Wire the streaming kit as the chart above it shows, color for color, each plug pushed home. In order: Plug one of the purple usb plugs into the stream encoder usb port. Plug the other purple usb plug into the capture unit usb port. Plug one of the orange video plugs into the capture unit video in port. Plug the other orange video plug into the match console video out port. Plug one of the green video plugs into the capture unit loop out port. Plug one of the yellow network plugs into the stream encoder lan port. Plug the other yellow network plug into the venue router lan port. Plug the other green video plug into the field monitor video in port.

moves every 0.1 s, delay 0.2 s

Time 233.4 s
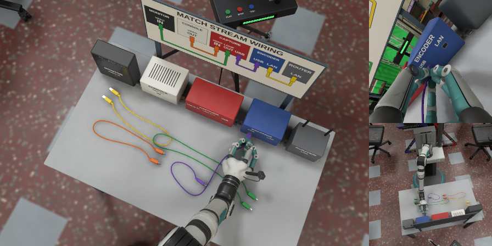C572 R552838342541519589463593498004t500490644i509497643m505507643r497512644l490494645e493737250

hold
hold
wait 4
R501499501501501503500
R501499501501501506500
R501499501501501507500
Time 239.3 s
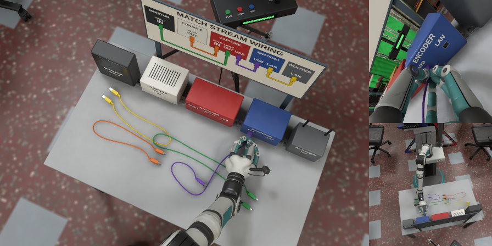C572 R553838344532532589462590481004t500491643i508496643m505507643r497513645l490492646e494733247

R506497492491489495500t500492503i508499504m505506503r495501501l496502501
R508494490492489494500t500492502i509498503m506507503r493502501l494502500
R510492489492489494500t500497501i504499501m503503501r496500500l496503500
R511488487492490494500t500495500i506498500m504505501r496503500l494500500
R512483485493491494500t500494500i507498500m504506500r497505500l494498500
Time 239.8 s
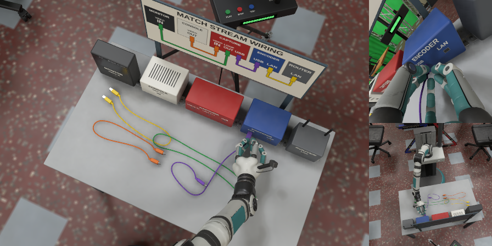C572 R557836340518544588477589460021t500481646i517494647m511515646r489515647l483494647e496730242

R509475485492491494500
R506470487492493494500m502503500
R503477492495496496500
hold
hold
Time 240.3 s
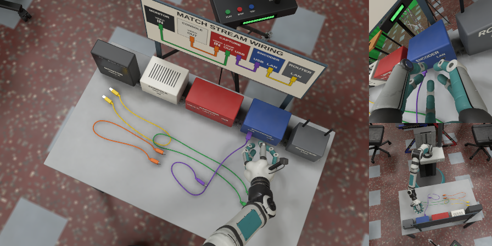C572 R561825333512553584492585447033t500475646i524492647m514520646r486520647l477492647e495722235

hold
B500501500
B500507500
B500518500
B499531499
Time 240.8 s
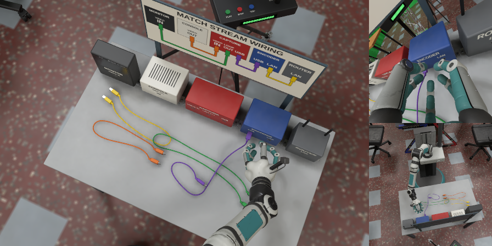C572 R561825333512554584492584447033t500475646i524492647m514520646r486520647l477492647e494722235

R496498500499500499500 B499543499
B499553499
B499560499
B499564499
B499564499
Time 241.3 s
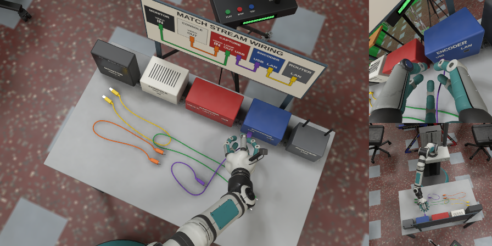C572 R539825343512554583492584446033t500475646i524492647m514520646r486520647l477492647e472721245

B499562499
B499558499
B499551499
B499541499
B499529500
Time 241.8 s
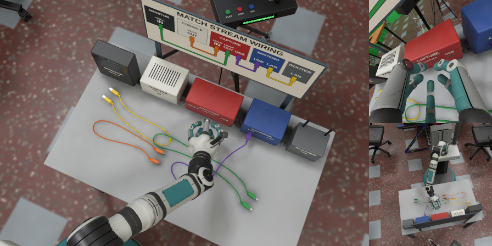C572 R511825356513554583492584446033t500475646i524492647m514520646r486520647l477492647e444722258

B499516500
hold
hold
hold
hold
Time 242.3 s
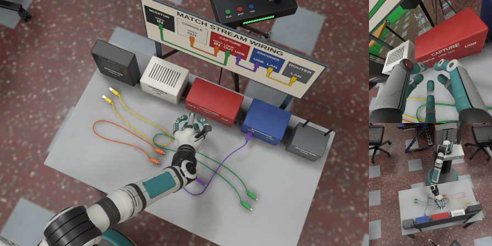C572 R504825358513554583492584446033t500475646i524492647m514520646r486520647l477492647e436722261

hold
hold
hold
hold
R498490493497505498500
